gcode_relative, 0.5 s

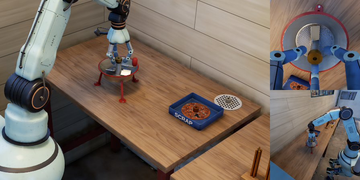R 460 98 152, 0 0 -100, 99 12 0, 41, tips 0 -28 147, 24 14 146, -25 14 147. Base. Camera -658 -1165 1102, 58 60 -55, 73 -68 2

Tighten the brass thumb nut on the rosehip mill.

G91 G1 X0.0 Y0.0 Z0.0 A-0.3 B0.3 C59.5 S39.9
